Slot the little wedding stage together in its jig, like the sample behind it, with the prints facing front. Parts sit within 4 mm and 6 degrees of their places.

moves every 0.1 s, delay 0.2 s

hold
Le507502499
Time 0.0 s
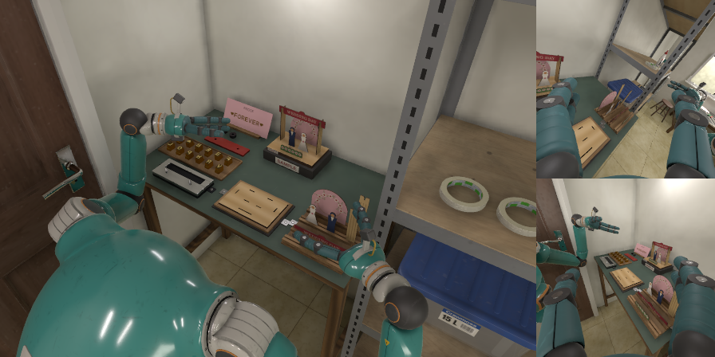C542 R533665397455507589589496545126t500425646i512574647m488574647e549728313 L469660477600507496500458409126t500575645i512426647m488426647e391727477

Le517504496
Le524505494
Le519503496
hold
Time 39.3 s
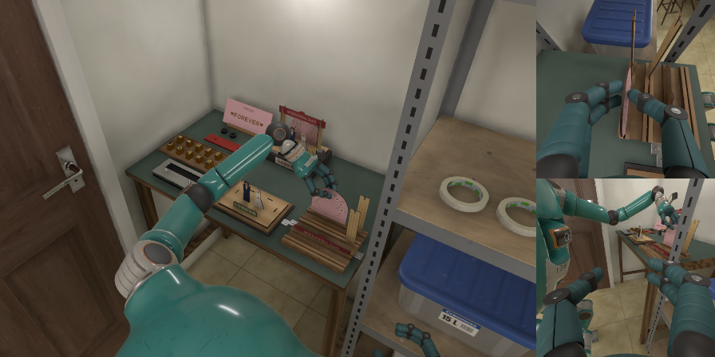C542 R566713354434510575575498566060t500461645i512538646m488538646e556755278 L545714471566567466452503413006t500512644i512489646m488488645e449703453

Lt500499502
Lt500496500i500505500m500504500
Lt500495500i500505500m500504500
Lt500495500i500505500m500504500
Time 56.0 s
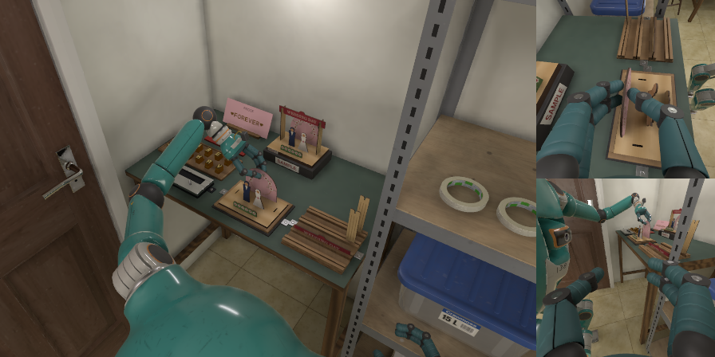C542 R566713354434510575575498566060t500461645i512538646m488538646e556754278 L492713493569565469452508412004t500511646i512489647m488490646e416701452

hold
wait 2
Li500499500
hold
hold
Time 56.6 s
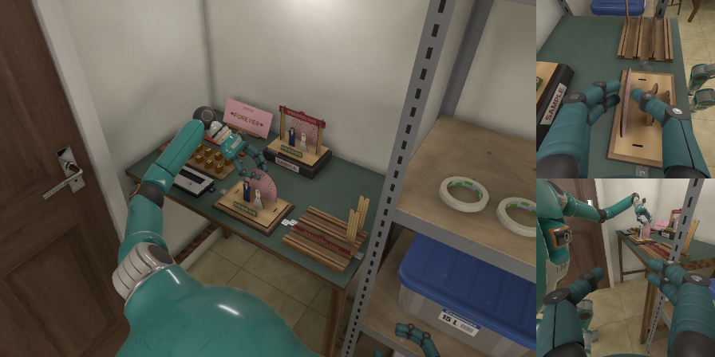C542 R566713354434510575575498566060t500461645i512538646m488538646e556754278 L492713493569565469452508412015t500517646i512484647m488484646e416701452

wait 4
L500488499t500503500i500497500m500496500
L502476498
L515475492501500501500i500497500m500497500
L529481485501500503500
L539488481501500503500
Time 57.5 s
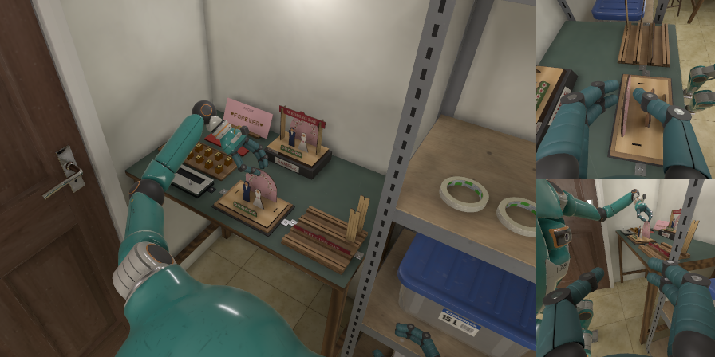C542 R566713354434510575575498566060t500461645i512538646m488538646e556754278 L495705491568566469452508412021t500520646i512482647m488481646e418698453

L544493479501500503500
L546496478501500503500
L546496478501500503500
L545496478501501503500e530494503
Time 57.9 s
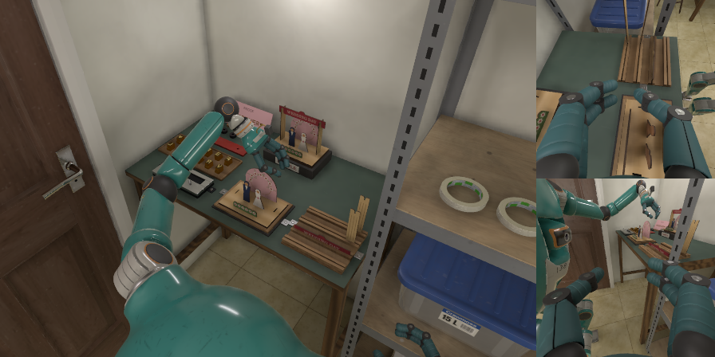C542 R566713354434510575575498566060t500461645i512538646m488538646e556754278 L513702482565570470452507413022t500520646i512481647m488481646e428697455

L545496478501501503500e531492502
L545496477501500503500
L545496477501500503500
L545496478501500503500
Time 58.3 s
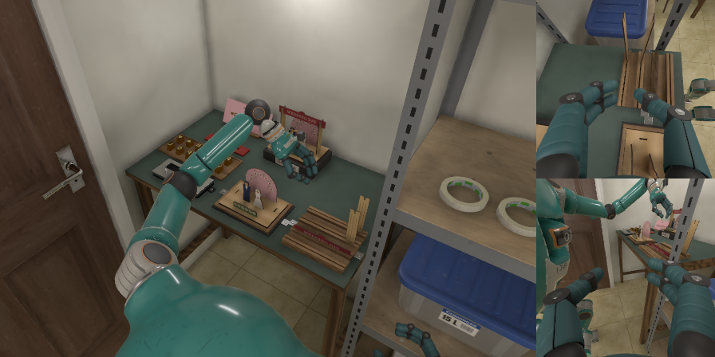C542 R566713354434510575575498566060t500461645i512538646m488538646e556754278 L534700473561574471451506413022t500520646i512481647m488481646e443694456

L545496479501500503500
L544496479501500503500
L541496480501500503500
L532497484501500502500
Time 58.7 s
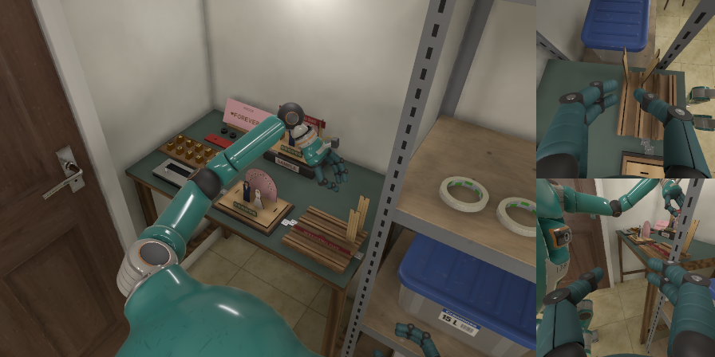C542 R566713354434510575575498566060t500461645i512538646m488538646e556754278 L553698463557577472450505413022t500520646i512481647m488481646e460689454

L523498488
L515498493
L509499496
L505500498500500501500
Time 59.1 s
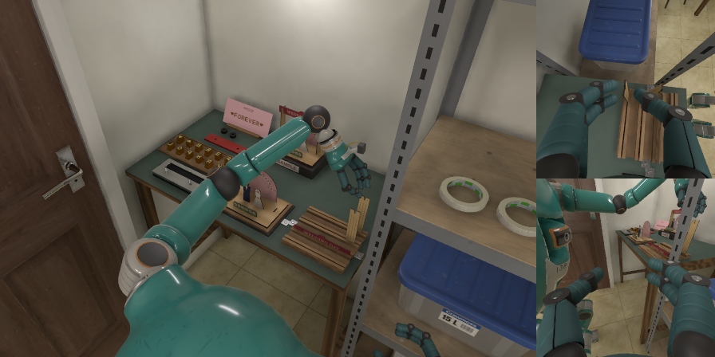C542 R566713354434510575575498566060t500461645i512538646m488538646e556754278 L565697457555579472450504414022t500520646i512481647m488481646e471686450

L502500499
hold
L500500500
hold
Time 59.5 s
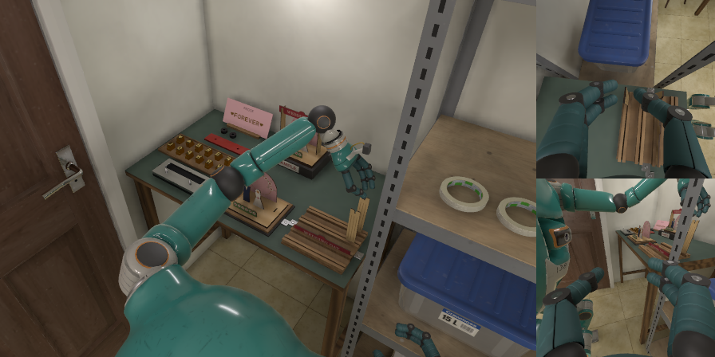C542 R566713354434510575575498566060t500461645i512538646m488538646e556754278 L566697457554579472450504414022t500520646i512481647m488481646e472685450

hold
L501509500m500501500
L501517501t500498500i500503500m500503500
L501521501t500495498i500503499m500503499
L500521500t500497500i500504500m500503500
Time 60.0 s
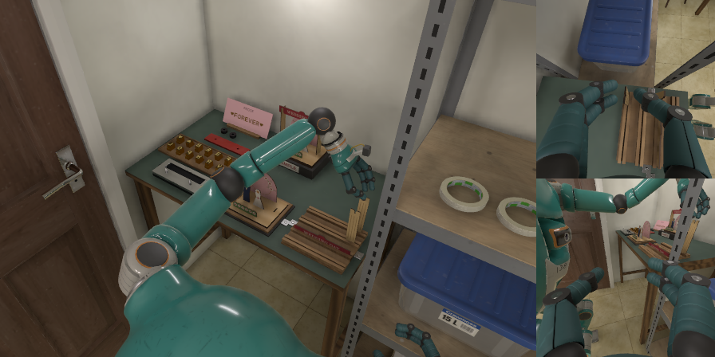C542 R566713354434510575575498566060t500461645i512538646m488538646e556754278 L566701457554579472450504414021t500520646i512481647m488482646e472687450

L500519499t500496499i500503499m500503499
L500515499t500491497i500507498m500507498
L500508499t500498500i500502500m500501500
L500503500t500503501i500499501m500499501
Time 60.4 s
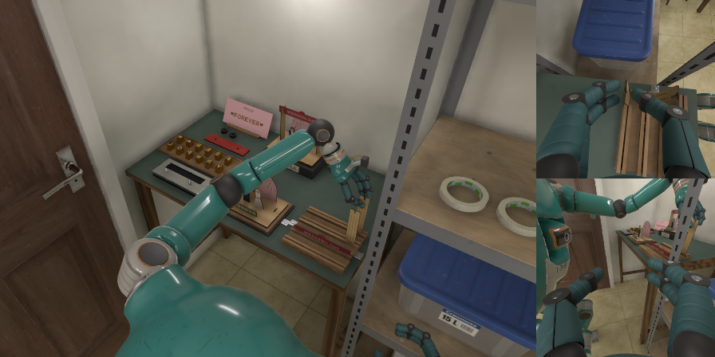C542 R566713354434510575575498566060t500461645i512538646m488538646e556754278 L566709457554579472450504414010t500514644i512486646m488486645e470692449

Lt500505502
Lt500498501i500503501m500502501
Li500505500m500504500
Lt500495500
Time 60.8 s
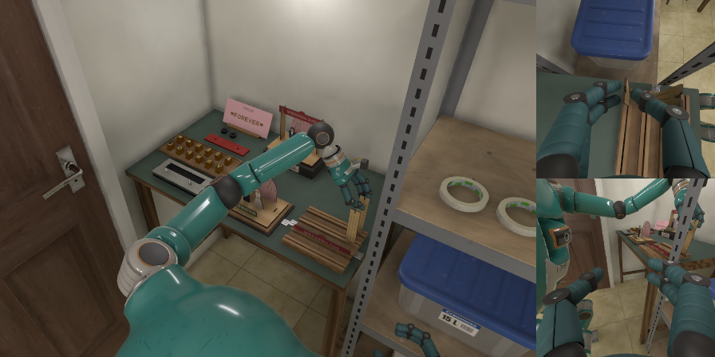C542 R566713354434510575575498566060t500461645i512538646m488538646e556754278 L566710457554579472450504414012t500515645i512486647m488486646e470693449

Lt500495500i500506500m500505500
Lt500495500i500505500m500504500
Lt500495500i500505500m500504500
Lt500501500i500500499m500505500
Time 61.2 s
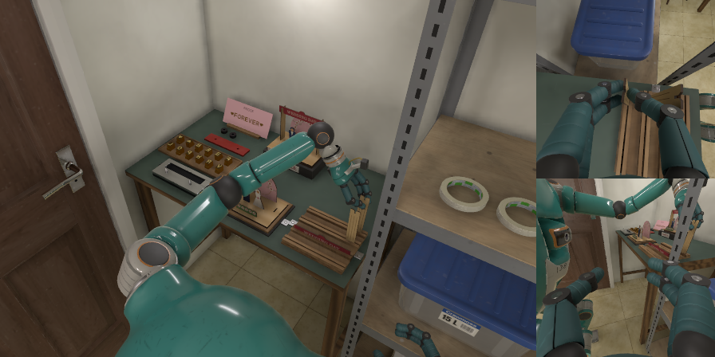C542 R566713354434510575575498566060t500461645i512538646m488538646e556754278 L566710457554579472450504414001t500509646i512492647m488491647e470693449

Lt500488494i500511495m500508496
Lt500476486i500520490m500517491
Lt500468478i500526485m500523486
L500499500
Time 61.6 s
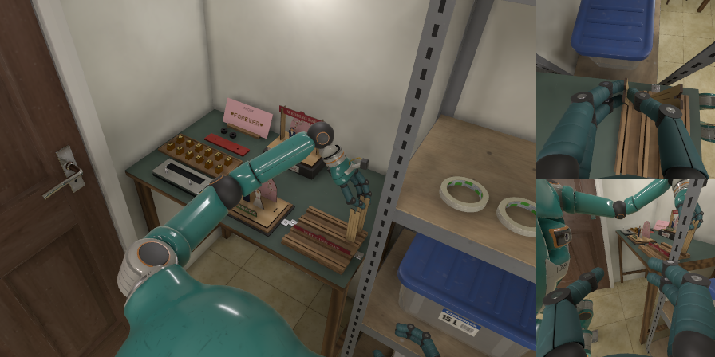C542 R566713354434510575575498566060t500461645i512538646m488538646e556754278 L566710457554579472450504414000t500508645i512493647m488493646e470693449

L500491500t500470480
L500481500
L499470500501495500500t500471481
L498461500501490500500e497477505
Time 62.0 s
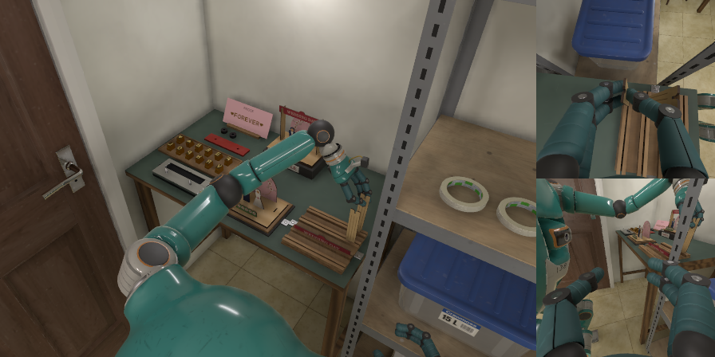C542 R566713354434510575575498566060t500461645i512538646m488538646e556754278 L566706457554579472450504414000t500507644i512493647m488493646e471690450

L492454502500487500500
L485452505500484500500
L475457509501483500500
L467465513501483500500
